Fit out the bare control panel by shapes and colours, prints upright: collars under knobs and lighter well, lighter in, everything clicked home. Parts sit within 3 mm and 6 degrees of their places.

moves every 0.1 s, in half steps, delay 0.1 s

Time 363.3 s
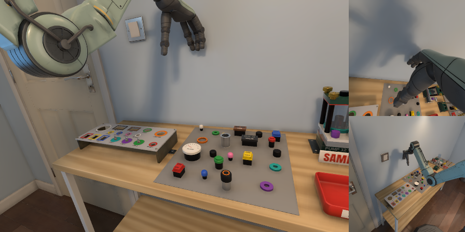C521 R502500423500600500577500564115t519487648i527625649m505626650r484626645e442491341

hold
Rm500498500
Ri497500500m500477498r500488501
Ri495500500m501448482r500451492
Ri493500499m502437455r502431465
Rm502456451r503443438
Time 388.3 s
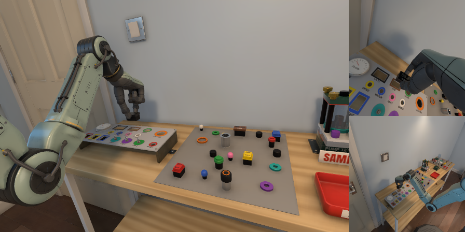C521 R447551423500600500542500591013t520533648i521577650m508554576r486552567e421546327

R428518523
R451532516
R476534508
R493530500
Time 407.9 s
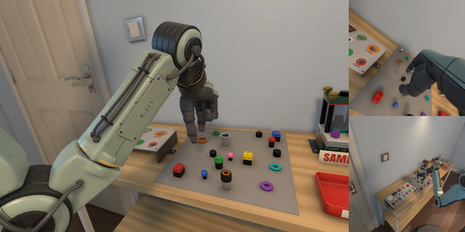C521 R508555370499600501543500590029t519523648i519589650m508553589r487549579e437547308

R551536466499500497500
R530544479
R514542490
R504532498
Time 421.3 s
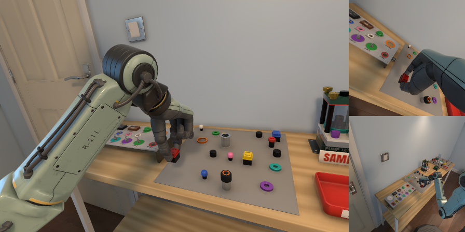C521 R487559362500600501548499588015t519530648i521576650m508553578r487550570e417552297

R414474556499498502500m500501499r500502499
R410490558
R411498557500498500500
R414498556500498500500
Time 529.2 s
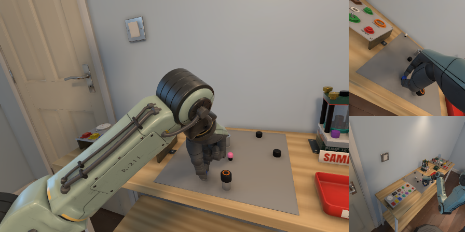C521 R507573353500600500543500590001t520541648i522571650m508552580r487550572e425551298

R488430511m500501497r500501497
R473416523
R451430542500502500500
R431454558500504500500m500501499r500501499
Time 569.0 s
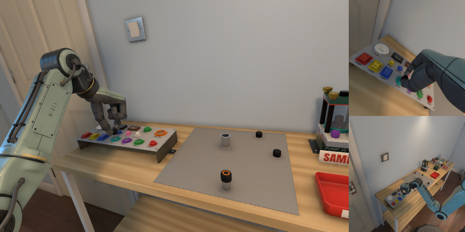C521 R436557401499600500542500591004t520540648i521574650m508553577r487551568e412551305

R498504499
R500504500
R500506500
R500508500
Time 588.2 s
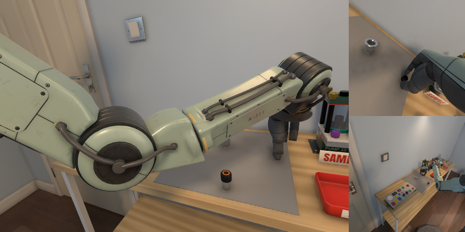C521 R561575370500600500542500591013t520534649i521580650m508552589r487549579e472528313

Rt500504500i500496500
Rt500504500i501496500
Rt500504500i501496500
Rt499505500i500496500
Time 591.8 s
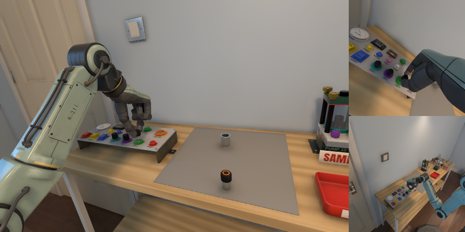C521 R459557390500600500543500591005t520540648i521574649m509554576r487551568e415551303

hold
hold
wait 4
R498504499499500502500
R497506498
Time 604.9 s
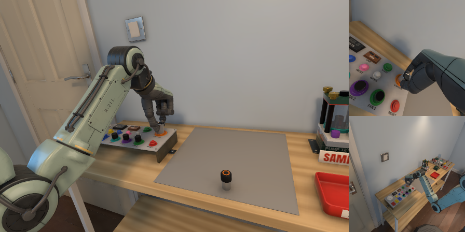C521 R477559403502600502542498591011t521536648i521577650m508554576r487552567e425549314

R498516499
R500500500500500500500
hold
hold
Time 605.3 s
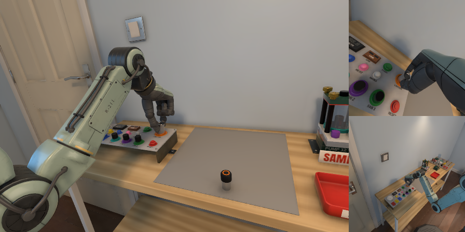C521 R477560403502600502543498590011t521536648i521577650m508554576r487552567e425549314

R500500500
hold
hold
R500494500
R500488500
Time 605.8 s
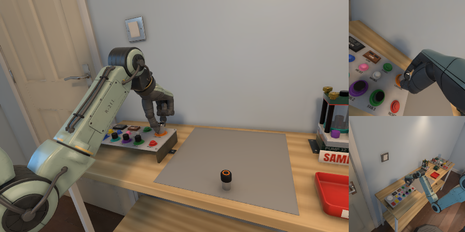C521 R477560403502600502543498590011t521536648i521577650m508554576r487552567e425549314

R500486500
R500486500501500498500t500510498i501488497
R498488499505500492500
R495492497509500487500
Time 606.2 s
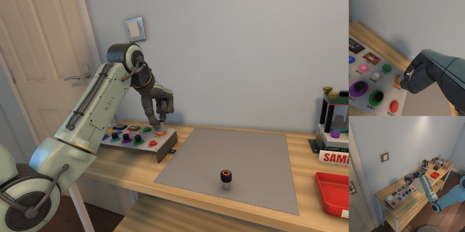C521 R477557403502600502543497590011t521535648i521577650m508554576r487552567e425548314

R495498497507500490500
hold
hold
hold
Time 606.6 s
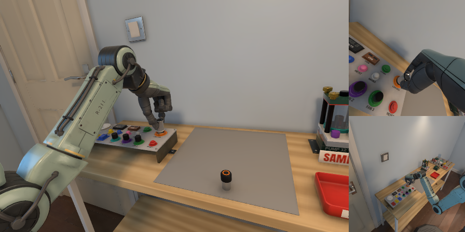C521 R476556403509599506542490590011t520534649i521576650m509554576r487552567e422550311

hold
hold
hold
hold
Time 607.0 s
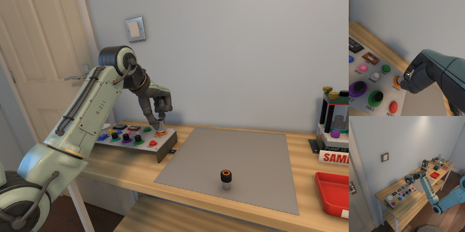C521 R476556403509599506542490590011t520534649i521576650m509554576r487552567e422550311

R500500500498500499500
R497502501
R496504502498500499500
R497508501
R500510500
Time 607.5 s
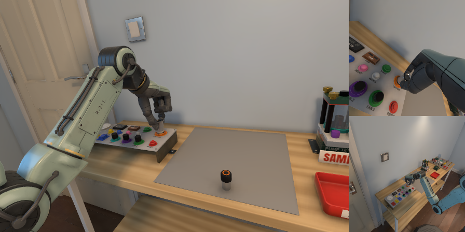C521 R476557403510599505542491590011t520534649i521576650m509554576r487552567e422550311

R500512500
R500510500
R500510500
R500510500
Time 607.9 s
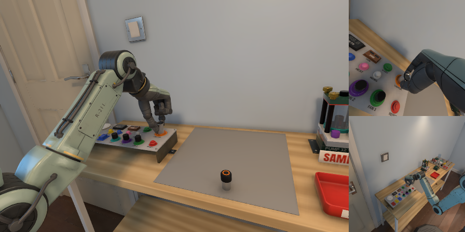C521 R476559403510599505542491590011t520534649i521576650m509554576r487552567e421550310

R500510500
R500508500
R500506500
hold
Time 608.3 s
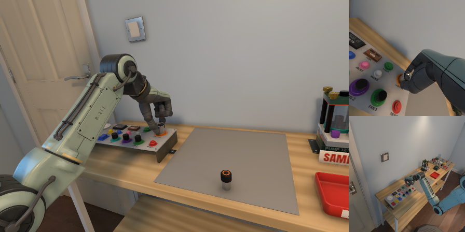C521 R476561403510599505542491590011t520535649i521576650m509554576r487552567e421550309

hold
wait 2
Rt501506499i501495499
R500498500t499500500i500499500
Rt500499500i500501500
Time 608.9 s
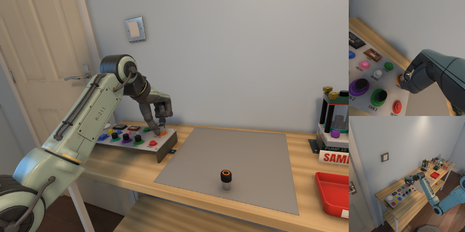C521 R476561403510599505542491590012t520534649i521576650m509554576r487552567e421550309

hold
Rt501500500i500501500
R500496500499500502500t501499500i500501500
R502488501495500511500t500495500i499505500m500500501r500500501
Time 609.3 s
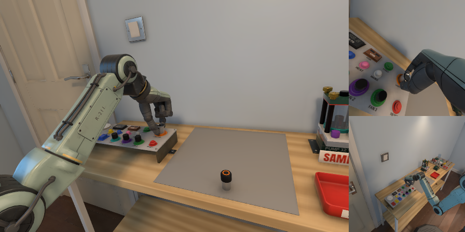C521 R476561403510599505542491590015t520533649i521578650m509554576r487552567e421550309

R503480502490500520500t500493500i499507500m500499506r500498505
R503484502491498513500m500499507r500498506
R502494501497498505500t500498500m499500507r500499506
Ri500501500m499501505r500499506
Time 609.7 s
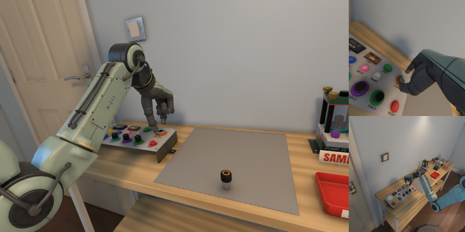C521 R476558403500600500542500591024t520526649i520585650m508553582r487550572e426548315

Rm500500503r500499506
Rt500503500i500497500m500499505r500499505
R502502501t500506500i501494500
R502504501
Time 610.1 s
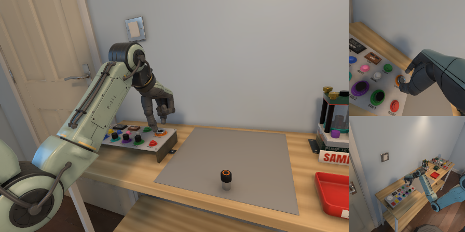C521 R476558403500600500542500591022t520528649i520584650m508553588r487549579e426548316

Rt499505500i500494500
R501502498t500504500i500494500
R501504498t500505500i500494500
R500504500t500505500i501494500
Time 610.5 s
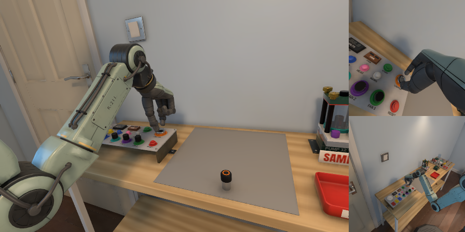C521 R477559403500600500542500591011t520534649i521577650m508553589r487549580e426548315

R502502501t500505500i501494500
R502502501t500505500i501494500
Rt500505500
R500502500t500503500i500499500
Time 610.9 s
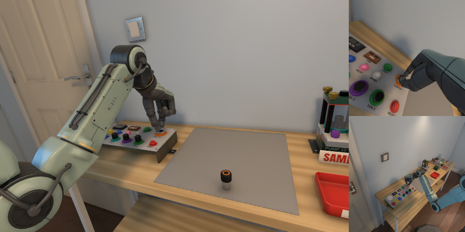C521 R477560403500600500542500591001t520540649i522569651m508553589r487549580e426548315

R500504500t500507498i501492498m500500499r500500499
R502504501t500501500i500499500m500500501r500499500
R500510500t500501500m500500501
R500516500
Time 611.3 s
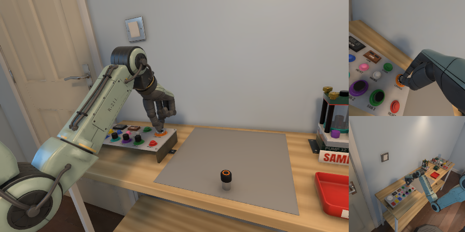C521 R477560403500600500542500591000t520545648i522565650m508553590r487548580e426548315

R498518499
R499526497i500502500
R499534497i500503500
R499540497i499503500
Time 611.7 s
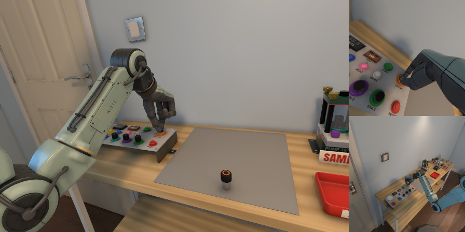C521 R477561403501600501542499591000t520545648i522566650m508553590r487548580e425548314

R498540499t499500501i499502501
Rt500503499i500498499m500500499r500501499
Rt501510497i502491497m500500496r500500497
Rt502515495i503486495r500500496
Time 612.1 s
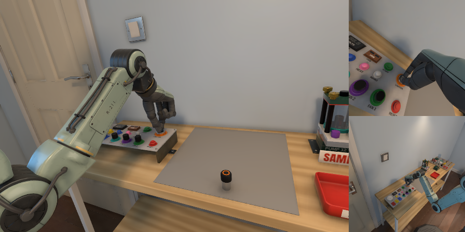C521 R477561403501600501542499591000t519545648i522568650m508553589r487548579e425548314

R498536499t501514496i502487496r500500497
R502518501t501503498i500500499r500500499
R507494497t500487501i497515501m500500502r500500502
R524470475t500476502i497524502m500500503r500500504
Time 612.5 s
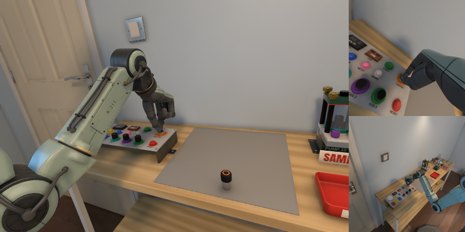C521 R476562402500600499542501591000t520548647i523564648m508553586r487548576e425549314

R539450447t500478502i497522502
R552462424
R560486415t500495500m500500501
R563498414
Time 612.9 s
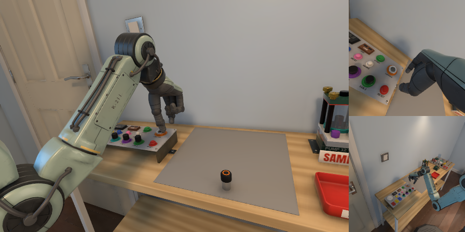C521 R486554390500600500542500591026t520525649i520588650m508553589r487548580e428548313

R563500414
R562500412
R560500410
R562502412
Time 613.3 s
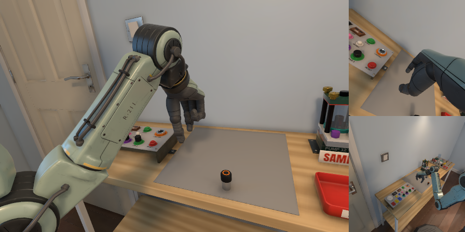C521 R499554370500600501542499591027t519524649i520588650m508553590r487548580e432549307

R563502414
R560504418497502501500
R556510422
R543524437
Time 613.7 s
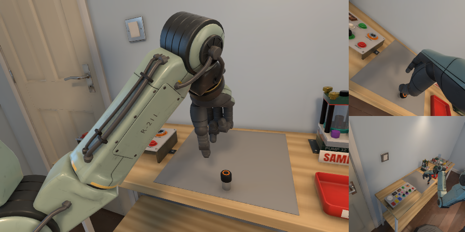C521 R513555351500600500542500591027t519524649i520588650m508553590r487548580e437548302

R530536457
R516538479
R506532494
R500518500
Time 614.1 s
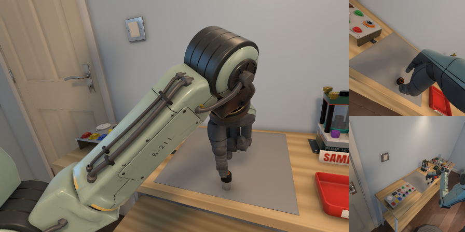C521 R518562343499600500542500591027t519524649i520588650m508553590r487548580e438548299

hold
hold
R500500500
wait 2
R498514499t500505500i500496500
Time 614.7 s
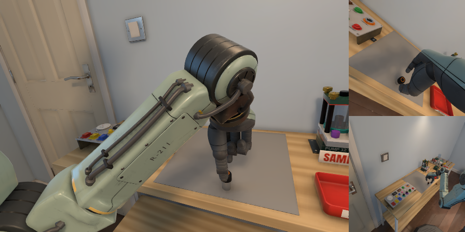C521 R518563343500600499543501591027t519524649i520588650m508553590r487548580e437548299

R498526499t500507500i500494500
R498528499
R500522500501500498500t500505500i501494500
R500514500t500504500i501494500
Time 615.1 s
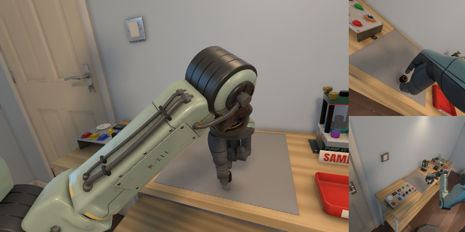C521 R518568343500600499543501591019t520530649i520583650m508553590r487548580e435549298

Rt500504500i501494500
Rt500505500i500494500
Rt500505500i500494500
Rt500501499i500498499
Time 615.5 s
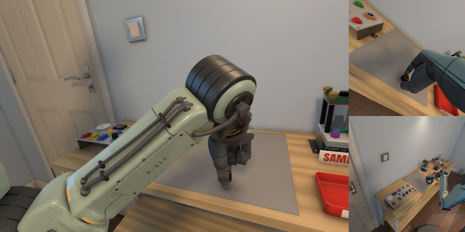C521 R518569343500600500542500591011t520534649i521576650m508553590r487548580e434549298

Rt500505498i501494498m500500498r500500499
Rt501510497i502490497m500499496r500500496
Rt501513497i502488497
Rm500500496r500500496
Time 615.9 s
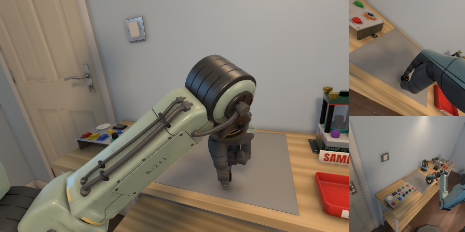C521 R518569343500600500542500591009t520535648i521575650m508553588r487548578e434549298

Rt501513497m500500496r500500497
Ri502488496m500500496r500500497
Rm500500496r500500497
R500496500m500500496r500501497
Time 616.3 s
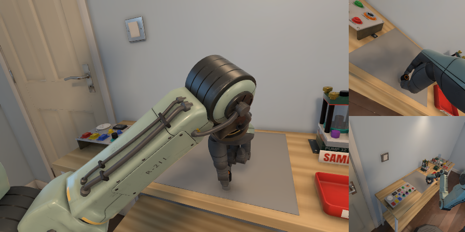C521 R518569343500600500542500591008t520536648i521575650m508552583r487548574e434549298

R500480500
R499458502m500500497r500501497
R495436508
R485422519m500501498r500501498
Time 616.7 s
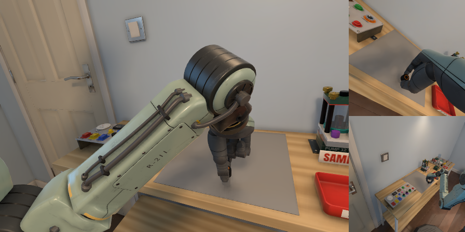C521 R518565343501600500542500591008t520536648i522574650m508552578r487549570e436548298

R471430541
R456446564m500501499r500502499
R446468577
R443484580
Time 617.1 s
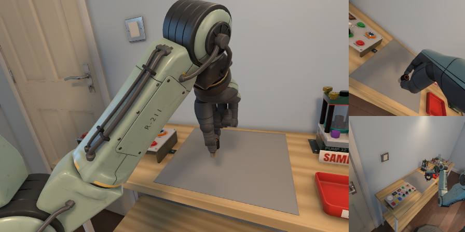C521 R512550352501600500543500591009t520536648i522574650m508554576r487551568e440547302

R442496582
R442500582
R442500582
R442500582
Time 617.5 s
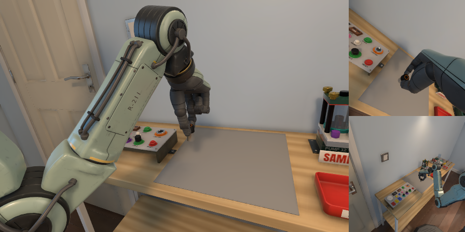C521 R499548370501600499543500590009t520536648i522574650m508554576r487552568e435547308

R444500583
R444498583
R444498578
R449502572
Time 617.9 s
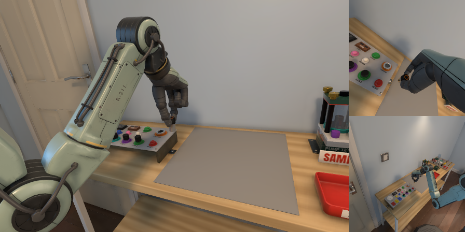C521 R487548388501600499543501590009t520536648i522574650m508554576r487552568e432547315

R457510558
R469516544
R484524525
R495524508
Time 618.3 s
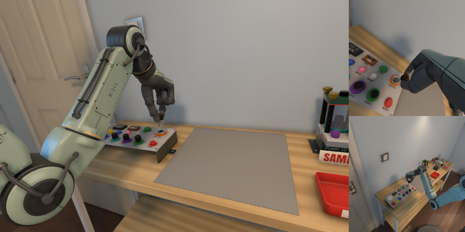C521 R477550402500600499543501590009t520536648i522574650m508554576r487552568e429547319

R498516499
hold
R501500498
hold
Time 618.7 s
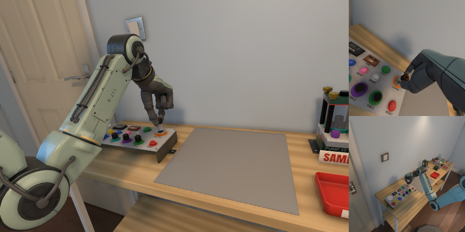C521 R477554403500600500542500591009t520536648i522574650m508554576r487552568e428547318

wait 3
R500502500
R499504502
R499506502
R497508501t502512497
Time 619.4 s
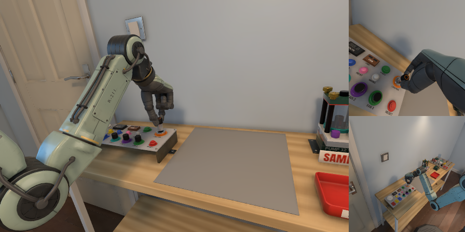C521 R477554403500600500542500591009t520536648i522574650m508554576r487552568e427547318

R498510499
R500510500
R502510501
R500512500
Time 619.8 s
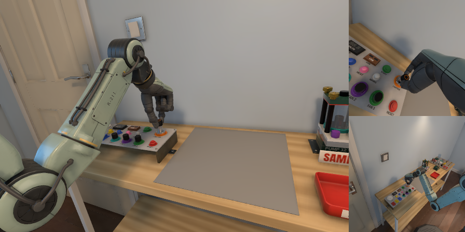C521 R477556403500600500542500591009t520536649i522574650m508554576r487552568e427548317

R500512500
R500512500
R500510500
R500510500
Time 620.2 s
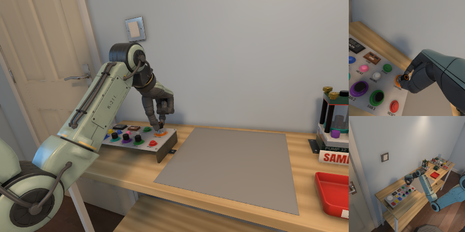C521 R477559403500600500542500591009t520536649i522574650m508554576r487552568e426548315

R500510500
R500510500
R500508500
hold
